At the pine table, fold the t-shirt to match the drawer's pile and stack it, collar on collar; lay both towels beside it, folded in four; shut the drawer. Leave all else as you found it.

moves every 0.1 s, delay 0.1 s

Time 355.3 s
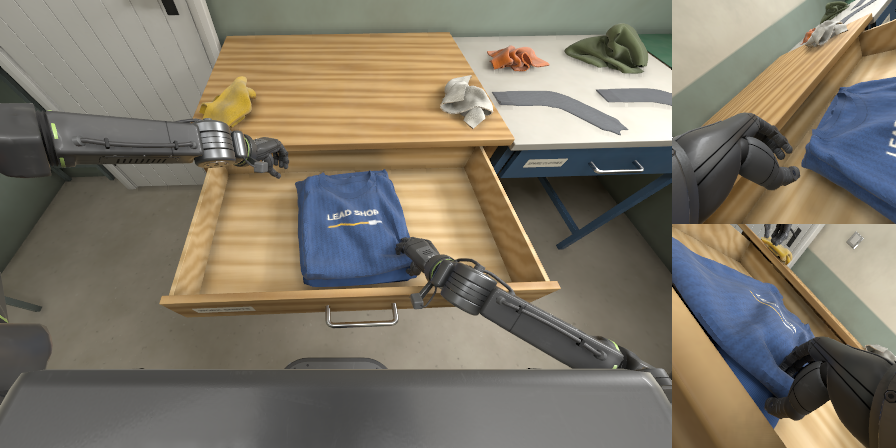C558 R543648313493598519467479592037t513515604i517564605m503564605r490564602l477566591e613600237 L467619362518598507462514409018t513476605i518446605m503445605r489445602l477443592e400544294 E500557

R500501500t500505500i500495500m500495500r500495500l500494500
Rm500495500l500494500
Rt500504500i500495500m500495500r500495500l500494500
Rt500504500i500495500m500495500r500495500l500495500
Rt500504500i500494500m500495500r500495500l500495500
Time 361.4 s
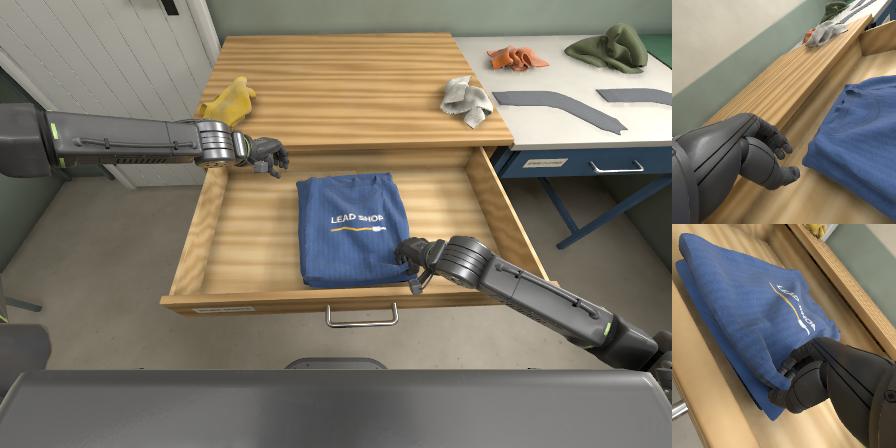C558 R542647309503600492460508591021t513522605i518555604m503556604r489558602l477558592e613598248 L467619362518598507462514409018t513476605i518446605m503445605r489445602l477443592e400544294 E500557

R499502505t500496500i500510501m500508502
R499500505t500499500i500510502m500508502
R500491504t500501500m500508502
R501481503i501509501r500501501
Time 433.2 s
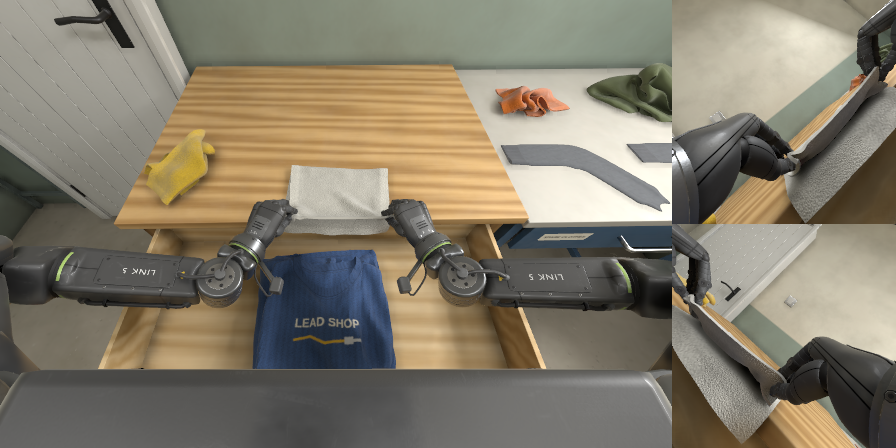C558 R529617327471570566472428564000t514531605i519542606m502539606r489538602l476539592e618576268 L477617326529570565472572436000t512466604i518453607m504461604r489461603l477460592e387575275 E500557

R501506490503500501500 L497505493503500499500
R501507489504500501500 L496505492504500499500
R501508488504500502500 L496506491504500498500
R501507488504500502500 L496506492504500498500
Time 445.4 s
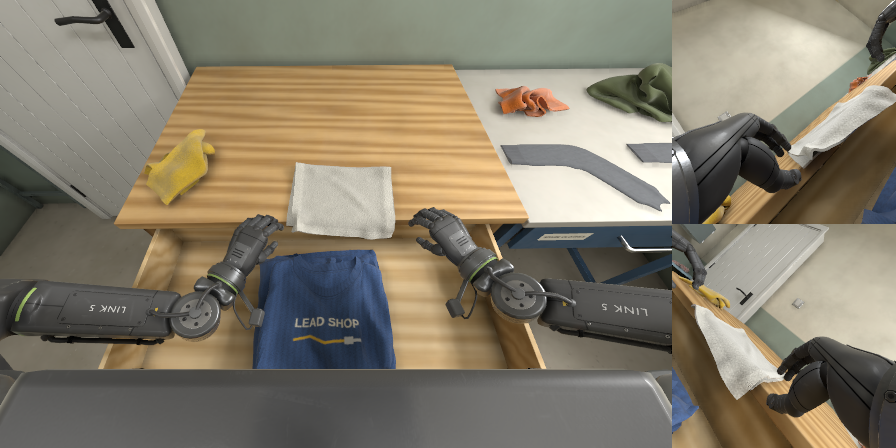C558 R543617315467574558463433564027t513520604i517559605m504559605r489559602l477561592e627564249 L470619314530568567472573438026t513480604i518441605m504441605r489441602l477439591e381574265 E500557

hold
hold
hold
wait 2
R494493510496495497500t500496500i500504500m500504500r500504500l500504500 L506501499501499500500t500504500i500497500m500496500r500496500l500497500
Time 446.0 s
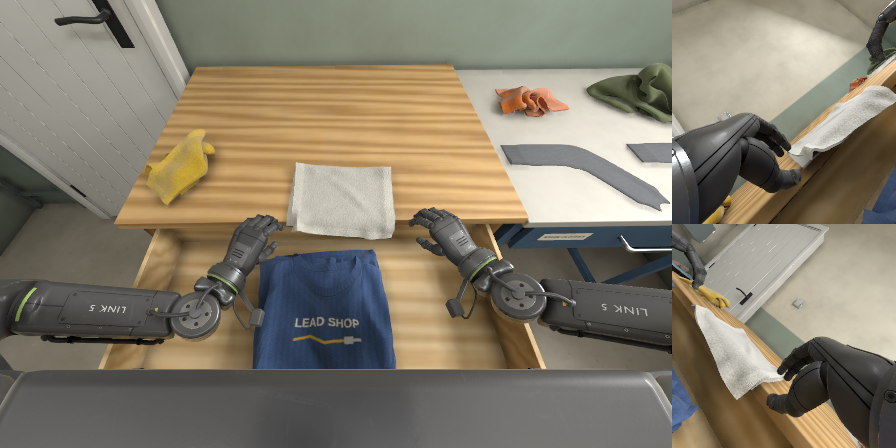C558 R543617315467574558463433564027t513520604i517559605m504559605r489559602l477561592e627564249 L470619314530568567472573438026t513480604i518441605m504441605r489441602l477439591e381574265 E500557

R489487521493490495500t500493500i500507500m500507500r500507500l500506500 L513502499502498500500t500509500i500491500m500491500r500490500l500491500
R484482529491486493500l500506500 L518503499502498499500t500511500i500490500m500490500r500489500l501492500
R482480532491484492500i500503500 L520503499502497499500e516524511
R481479532491483492500 L520504499502497499500l500497500e516527507
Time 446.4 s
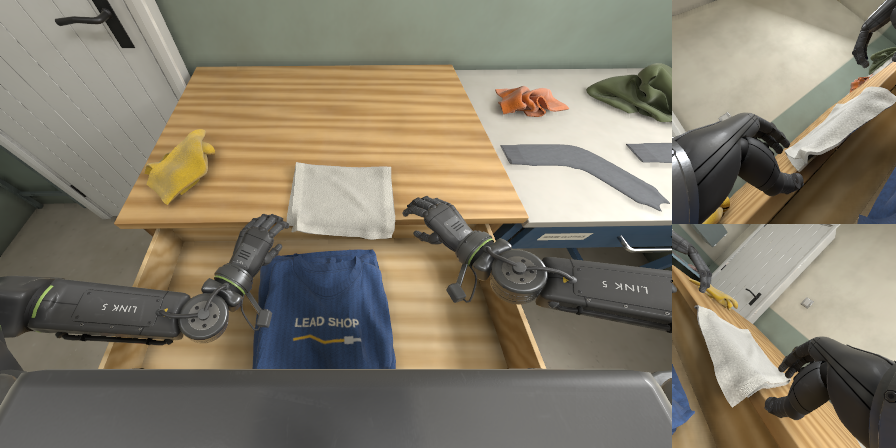C558 R541615321466579551454439565038t513514604i517565605m504565605r489565602l477567592e627563253 L473619314529567568474574438041t513487605i518434606m504434605r489433602l477431592e384578268 E500557

R481478532491483492500 L520504499502497499500e516529503
R480479532491483492500 L520504499502497499500e517530500
R479482532491483491500 L519503499503497499500e517529498
R477487533492483490500 L519503499503497499500e518529497
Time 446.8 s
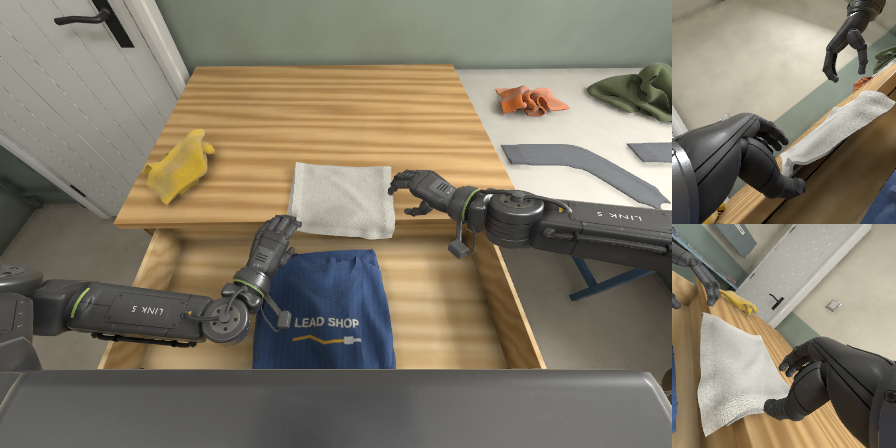C558 R534609331465587535437451560040t513513604i517566605m504566605r489566602l477568592e623555265 L480620314528565571476576439048t513491604i518431605m504431605r489430602l477428592e389587270 E500557

R475491533492483488500 L519504499502497499500e519528496
R472496533493482487500 L520504501502497499500e519528495
R470499532494482486500 L520505502e520527493
R468502531495481486500 L520505503502498500500e520526493
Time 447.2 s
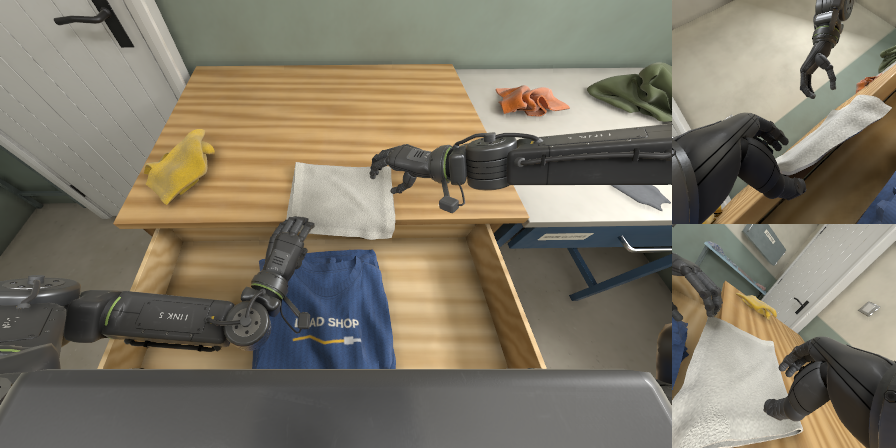C558 R526606341470594519420465549040t513513604i517566605m504566605r489566602l477568592e609535284 L486622314526563573479578440048t513491604i518431605m504430605r489429602l477428592e395596269 E500557

R467503530495481486500e423472540 L519505504502498500500e521525492
R467504529495481487500e426486534 L519504505502497499500e521524491
R469506528495482487500e432500529 L520505505e522524490
R472510525496482488500e441512525 L520505505501497499500e523523489
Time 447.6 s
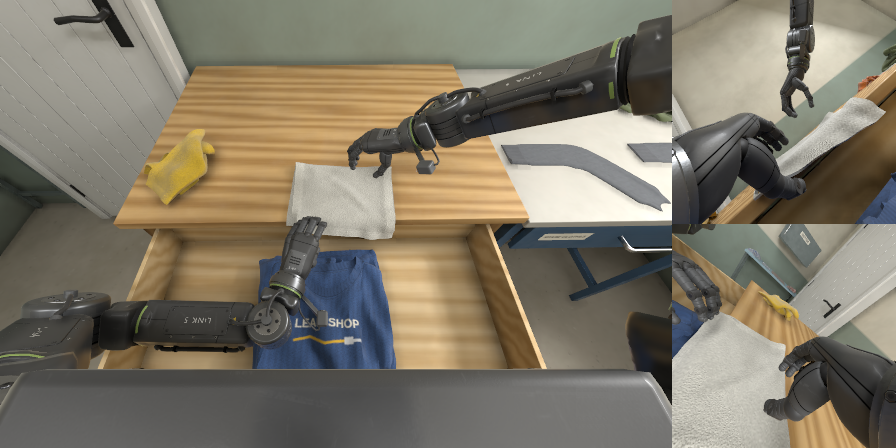C558 R516608352482598508407481532040t513513604i517566605m504566605r489566602l477568592e584524298 L493623316524562575481579441048t513491604i518431605m504430605r489429602l477428592e402605266 E500557

R476514523497483489500e450522521 L520505505e524523488
R480516521499484490500e457529518 L520505505501498500500e524522487
R484517518499486491500e464532515 L519505505501498500500e523520487
R490513512500490494500e475525510 L513503503
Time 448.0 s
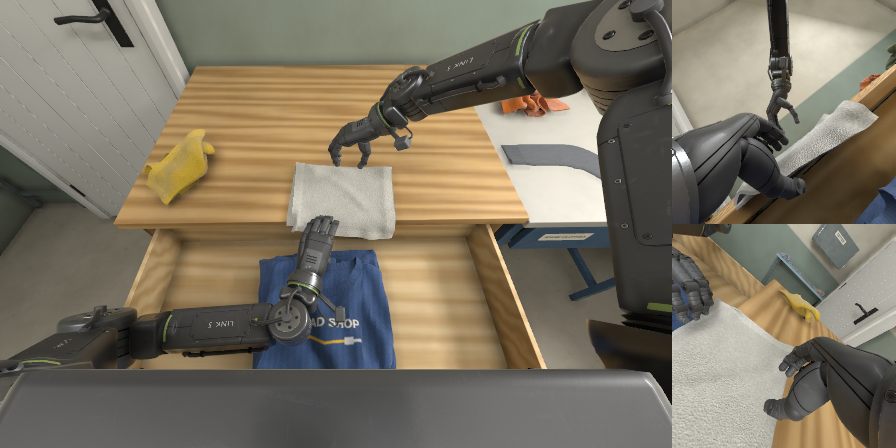C558 R508612360494600501401494513040t513513604i517566605m504566605r489566602l477568592e566529306 L499625318522561576483579442048t513491604i518431605m504430605r489429602l477428592e410612262 E500557

Re487515505 L507501501
hold
hold
hold
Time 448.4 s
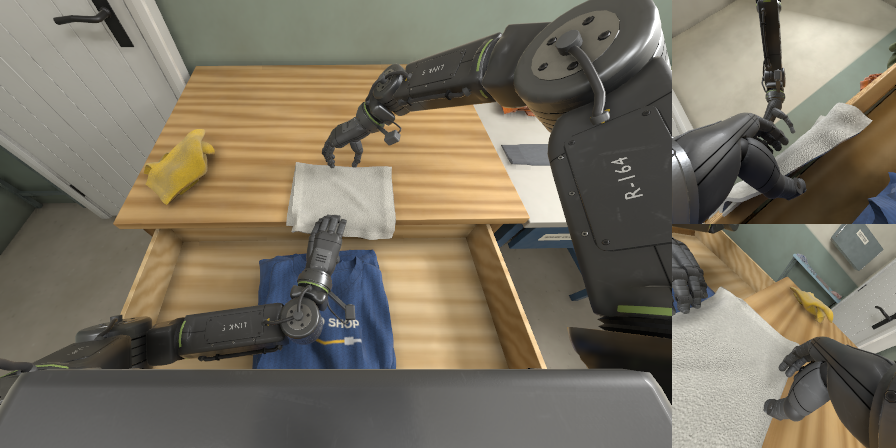C558 R506615363500600500400500504040t513513604i517566605m504566605r489566602l477568592e560535308 L503626319521560577484580442048t513491604i518431605m504430605r489429602l477428592e414616259 E500557

R500503499 L502499507
R500506498e502508502 L503499515
R500509498e503511502 L504498521
R501509498e505512502 L505497522
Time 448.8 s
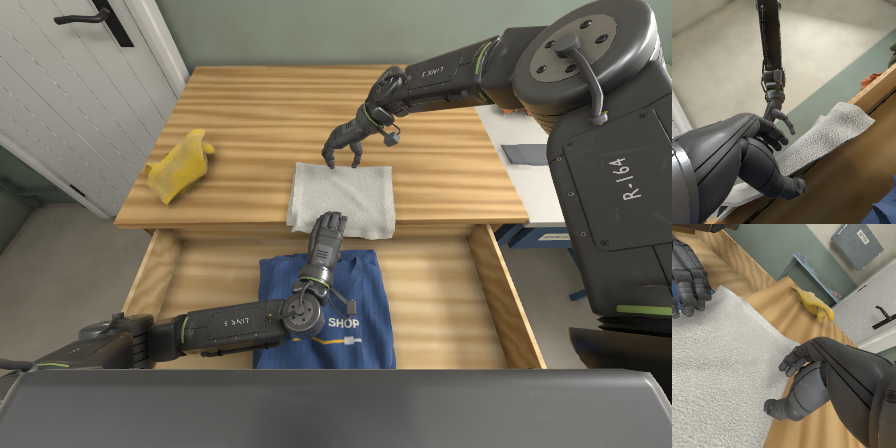C558 R506616363500600500400500504040t513513604i517566605m504566605r489566602l477568592e561536309 L503626322521560577484580442048t513491604i518431605m504430605r489429602l477428592e415616261 E500557

R500509498e503513503 L504493516
R500509498e502511502 L502489509
R500508498e502510501 L501485504
R500506498e502509501 L501484502
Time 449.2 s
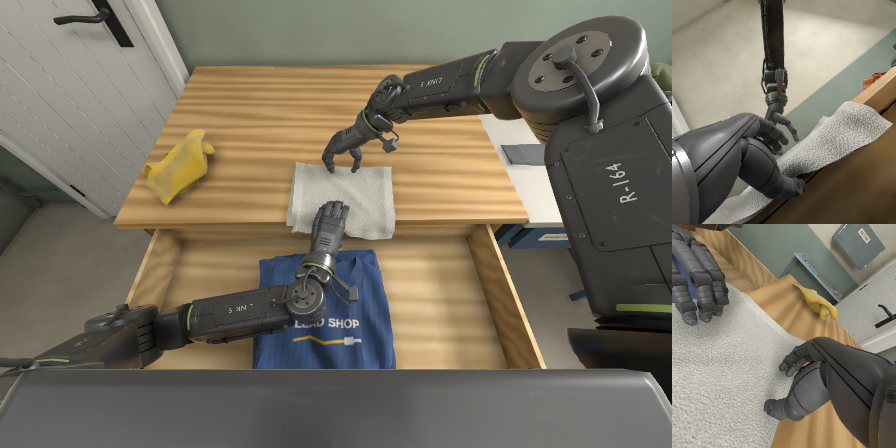C558 R506620363499600500400499504040t513513604i517566605m504566605r489566602l477568592e562539309 L504624327521560577484580442048t513491604i518431605m504430605r489429602l477428592e416615264 E500557

R500505498e502509501 L501484504
R500504499e502509501 L501484506
R500504499e502509501 L501487508
R500504499e502509501 L501491509
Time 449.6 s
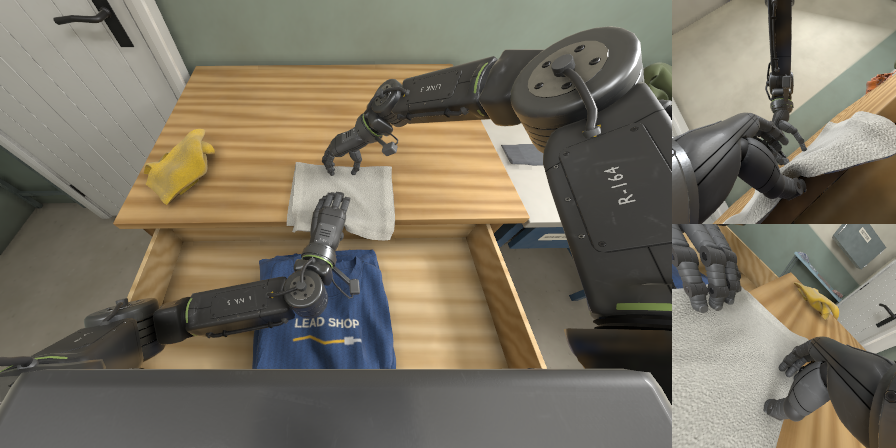C558 R506622362500600500400500504040t513513604i517566605m504566605r489566602l477568592e563541309 L505619329521560577484580442048t513491604i518431605m504430605r489429602l477428592e417614266 E500557

Re502507500 L501494508
R501502499500500499500
hold
hold
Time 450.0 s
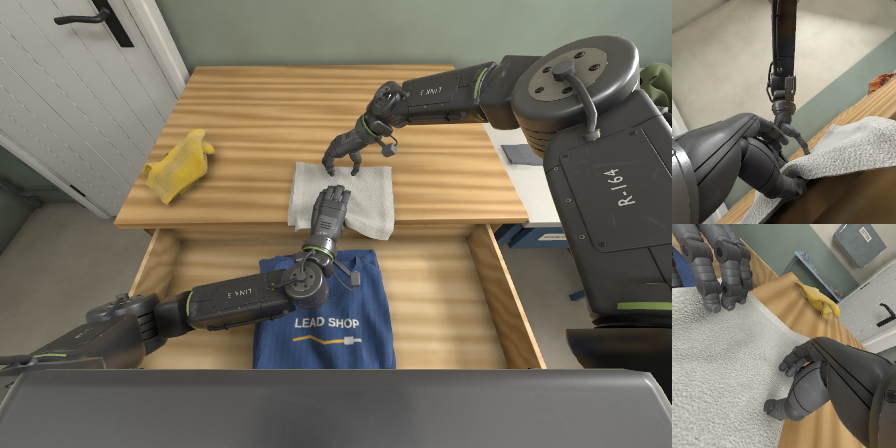C558 R506622363500600500400500504040t513513604i517566605m503566605r489566602l477568592e564543309 L505617331521560577484580442048t513491604i518431605m504430605r489429602l477428592e417613268 E500557

hold
L501500499
hold
Rt500506500i500495500m500496500r500495500l500495500 L500500497
L499501493
Rm500495500r500495500l500495500 L499502489
Rt500505500i500495500m500496500r500495500l500495500 L499503487
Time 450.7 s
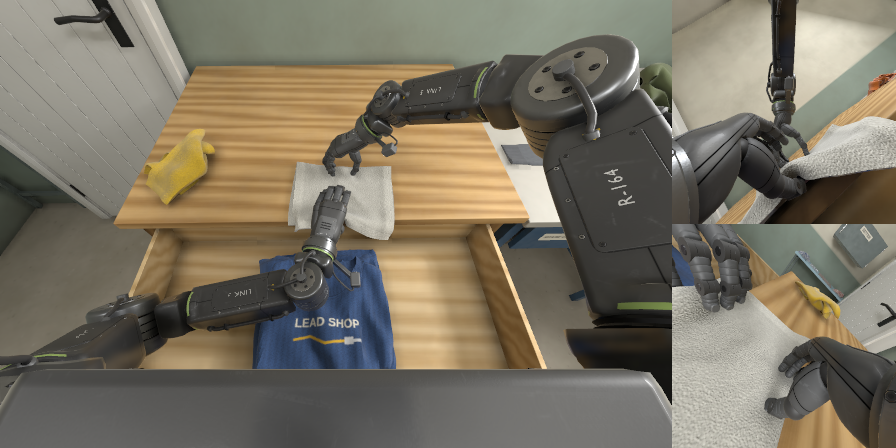C558 R506622363500600500400500504035t513515605i517563605m504564605r489563602l477564592e564543309 L505617331521560577484580442048t513491604i518431605m504430605r489429602l477428592e417613268 E500557

Ri500495500m500496500r500495500l500495500 L499504486
Rt500505500i500495500m500496500r500495500l500495500 L498505485
Rt500505500i500495500m500496500r500495500l500495500 L498507483
Rt500505500i500495500m500496500r500495500l500495500 L498507482
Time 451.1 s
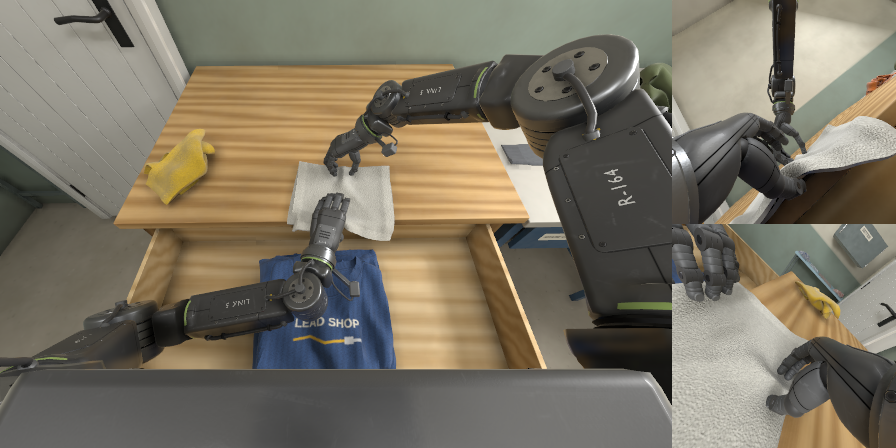C558 R506622363500600500400500504028t512519605i517559605m504559605r489557602l477559592e564543309 L504619326521560577484580442048t513491604i518431605m504430605r489429602l477428592e416614265 E500557

Rt500506500i500495500m500496501r500495500l500495500 L498510483
Rt500506500i500494500m500496501r500494500l500495500 L498513485
Rt500507499i500494499m500495500r500494500l500495500 L498516487
Rt500507500i500493500m500494500r500494500l500495500 L498518488e498501493
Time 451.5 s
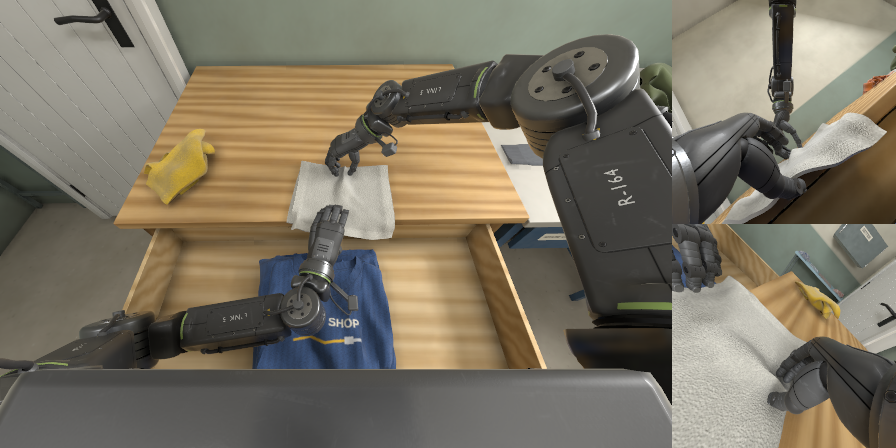C558 R506622363500600500400500504020t512522605i517555606m504555606r489551602l477552592e564543310 L504622321521560577484580442048t513491604i518431605m504430605r489429602l477428592e415616261 E500557

Rt500507500i500494500m500494500r500494500l500495500 L498515490
Rt500507500i500494500m500495500r500494500l500495500 L499510494
Rt500506499i500492499m500494499r500494500l500495500 L500506497
Rt500505499i500491499m500493499r500495499l501495500
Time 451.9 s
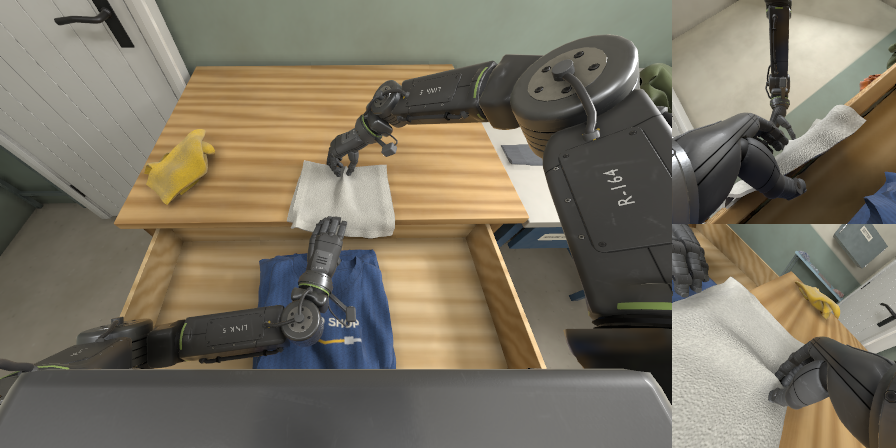C558 R506622363500600500400500504012t512525606i517550606m504550606r489543603l476546592e564543310 L503627318521560577484580442048t513491604i518431605m504430605r489429602l477428592e415616259 E500557

Ri500491498m500493499l501495500
Ri500497499m500493499
Rt501511497i500494498m500497498 L500501500
Rt501516496i499492498m500497498
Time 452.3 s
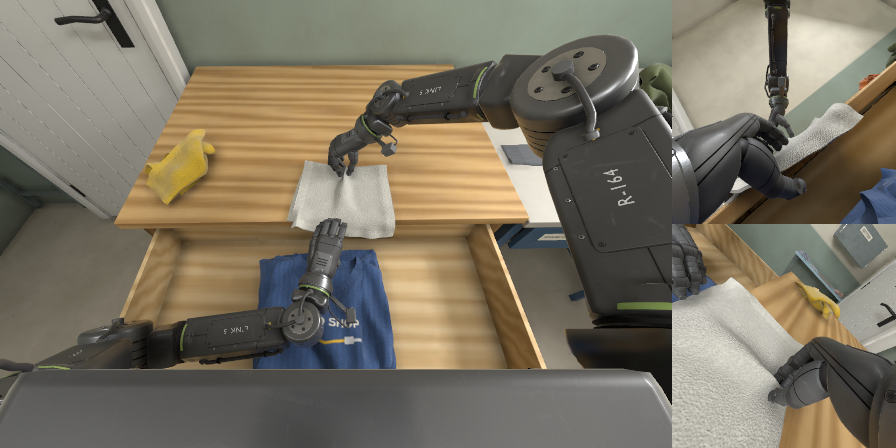C558 R506622363500600500400500504009t512525606i518546606m503547607r489539602l477541592e564543310 L503628318521560577484580442048t513491604i518431605m504430605r489429602l477428592e415616259 E500557

Rt501520494i499489496m500495497
L500501499
hold
hold
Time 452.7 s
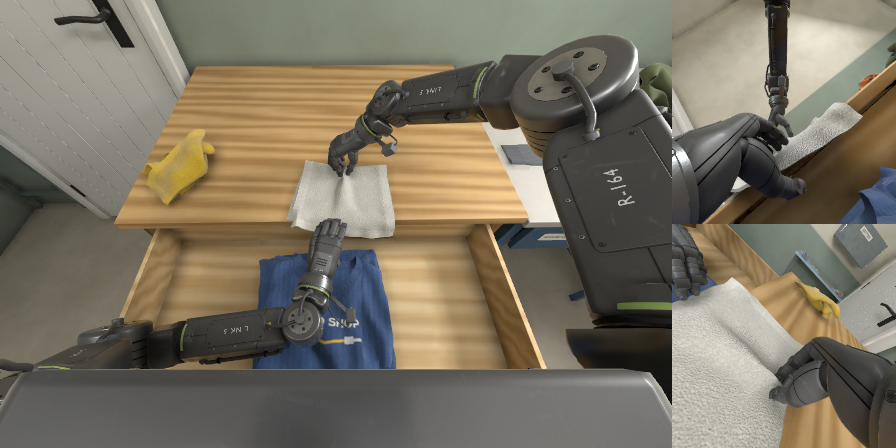C558 R506622363500600500400500504006t512527606i518546606m503547606r489539602l477540592e564543310 L503628318521560577484580442048t513491604i518431605m504430605r489429602l477428592e415616259 E500557

Rm501496498
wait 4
L501500501
hold
hold
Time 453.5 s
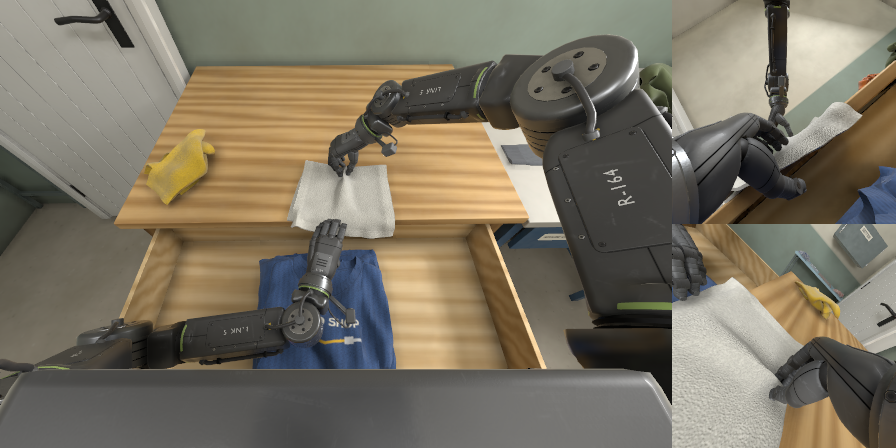C558 R506622363500600500400500504006t512527606i518546606m504546605r489539602l477540592e564543310 L503628318521560577484580442048t513491604i518431605m504430605r489429602l477428592e415616259 E500557

hold
hold
R500501495 L500501497
R499501492 L499502495
R499500489e509499498 L498503494
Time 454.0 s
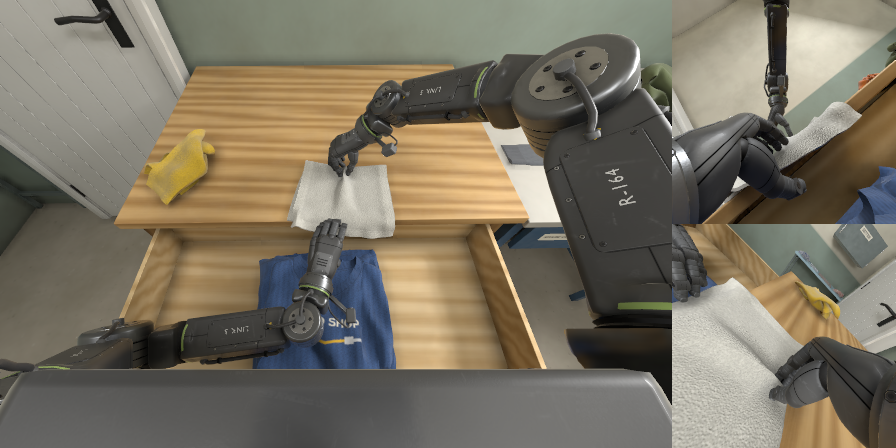C558 R506622362500600500400500504006t512527606i518546606m504546605r489539602l477540592e564543309 L503629318521560577484580442048t513491604i518431605m504430605r489429602l477428592e415616259 E500557

R499499487e511500498 L498503493
R499498487 L498504493
R499498487 L498504493
hold
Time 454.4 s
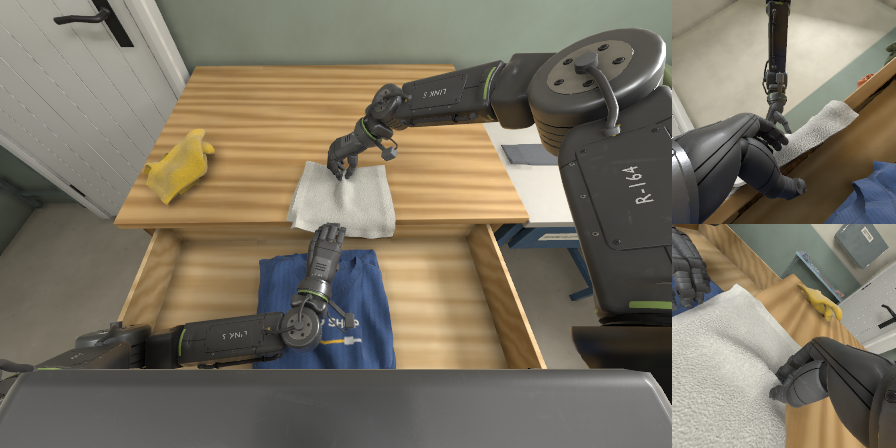C558 R505621359500600500400500504005t513528606i518545606m504546605r489539602l477540592e567541309 L502630316521560577484580442048t513491604i518431605m504430605r489429602l477428592e414616257 E500557

hold
hold
R500500498
hold
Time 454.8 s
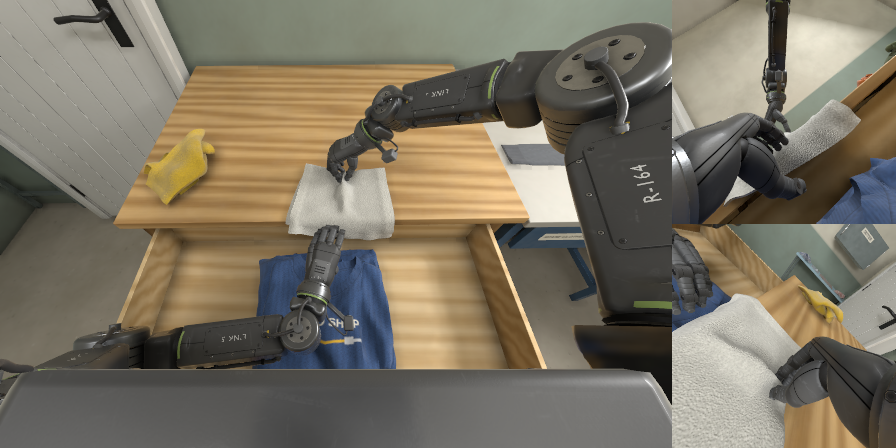C558 R505621357500600500400500504005t513528606i518545606m504546605r489539602l477540592e568540308 L502630315521560577484580442048t513491604i518431605m504430605r489429602l477428592e414617256 E500557

hold
hold
hold
hold
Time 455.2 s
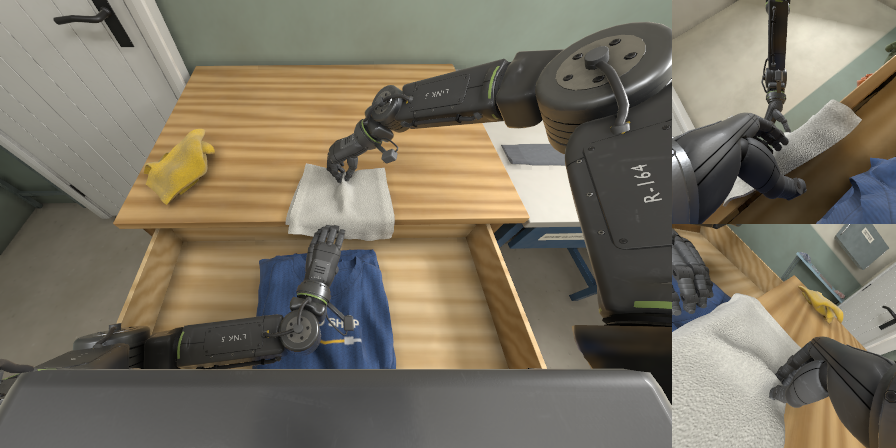C558 R505621357500600500400500504005t513528606i518545606m504546605r489539602l477540592e568540308 L502630315521560577484580442048t513491604i518431605m504430605r489429602l477428592e414616256 E500557

hold
hold
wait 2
L500499500502500500500t500502500i500498500m500498500r500498500l500498500
L500498500503500499500t500508500i500492500m500492500r500493500l500495500
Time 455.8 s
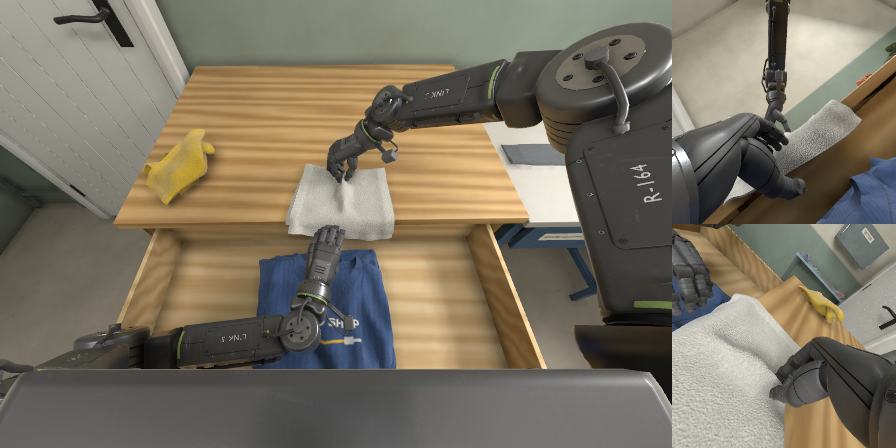C558 R505621357500600500400500504005t513528606i518545606m504546605r489539602l477540592e568540308 L502630315521560577484580442048t513491604i518431605m504430605r489429602l477428592e414616256 E500557

L500498501503500499500t500513500i500487500m500487500r500489500l500491498
L500498501503500499500t500514500i500488500m500486500r500487500l500491497
L500498501503500499500r500490500l500492496
L500498501504500499500i500496500
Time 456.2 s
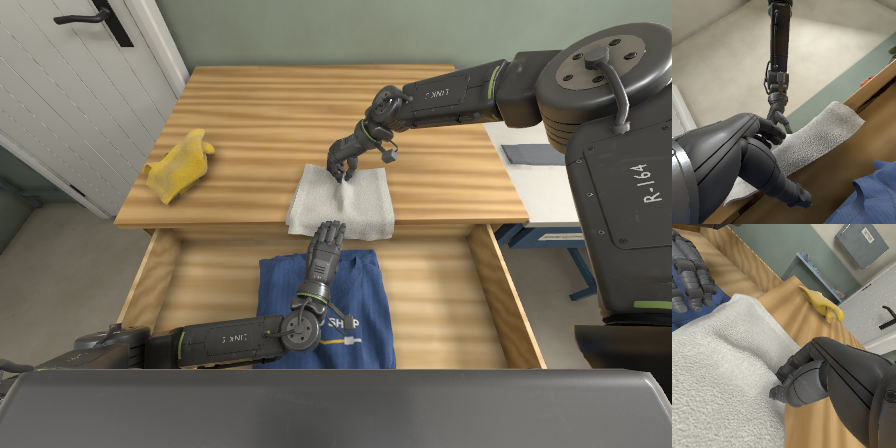C558 R505621357500600500400500504005t513528606i518545606m504546605r489539602l477540592e568540308 L502630315522557579485582445076t513506605i518417606m503417606r489417602l477419589e414617257 E500557

L500498501504500499500
L500498502504500499500
L500498502504500499500
L500499502
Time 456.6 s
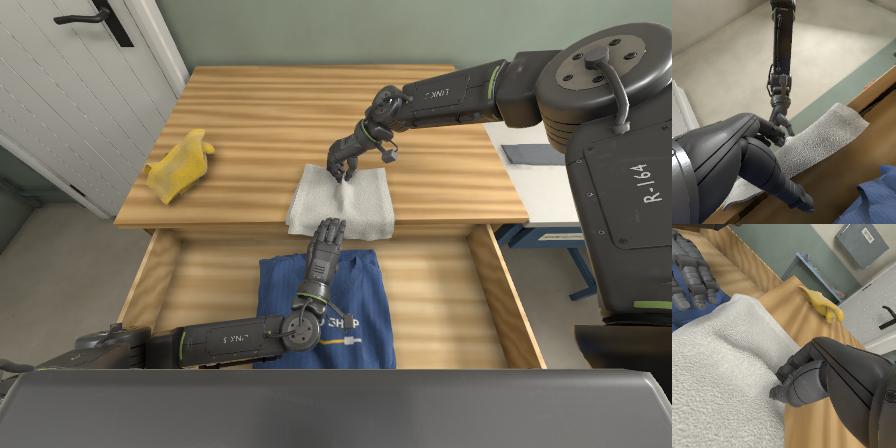C558 R505621357500600500400500504005t513528606i518545606m504546605r489539602l477540592e568540308 L502629316523554581486584448081t513507604i518414605m503414605r489413602l477417589e414617257 E500557

L500500506502500500500
L501502511
L502503515
L502504517
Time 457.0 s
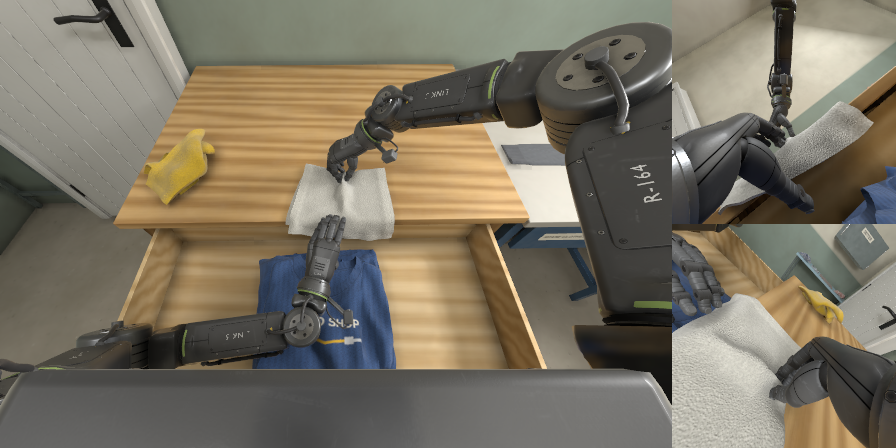C558 R505621357500600500400500504005t513528606i518545606m504546605r489539602l477540592e568540308 L502629319523552582486586450081t513507604i518414605m503414605r489413602l477417589e414616258 E500557

L502503518e506497512
L503502519
L503502519
L503500518
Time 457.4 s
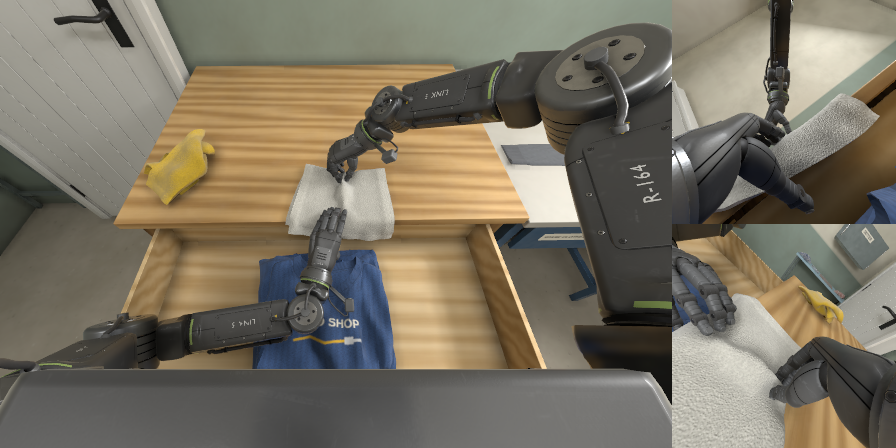C558 R505621357500600500400500504005t513528606i518545606m504546605r489539602l477540592e568540308 L503631325523552583486586450081t513507604i518414605m503414605r489413602l477417589e416616261 E500557

L502494512
L501485506
L500479501
L500477498
